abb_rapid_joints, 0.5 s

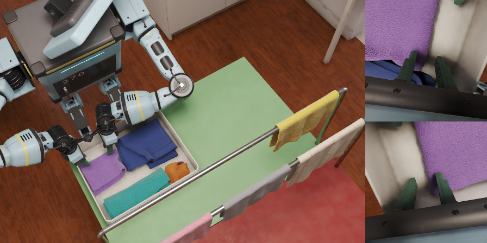R joints 110 49 -123 137 52 -58 8, 320 -165 822, 13 20 -97, 99 0 13, 34. L joints 90 11 -99 115 53 -78 17, 323 -61 820, 14 -22 -97, -99 1 -14, 34. Torso joints 442. Base. Camera 1155 -113 2372, -44 21 -87, 51 86 -4
T_ROB_R: MoveAbsJ [110.0,49.0,-123.4,137.3,52.0,-57.7,8.1], vmax, fine, tool0;
T_ROB_R: g_MoveTo 34.4;
T_ROB_L: MoveAbsJ [89.8,10.9,-99.3,115.3,52.6,-77.9,16.7], vmax, fine, tool0;
T_ROB_L: g_MoveTo 33.8;
Set_torso [442.5];
Set_base [0.0,0.0,0.0];

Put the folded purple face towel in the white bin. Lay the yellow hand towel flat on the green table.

T_ROB_R: MoveAbsJ [110.5,49.6,-123.0,139.7,51.9,-59.2,9.3], vmax, fine, tool0;
T_ROB_L: MoveAbsJ [90.2,10.6,-98.9,117.3,52.9,-79.5,18.3], vmax, fine, tool0;
Set_base [0.0,0.2,0.0];
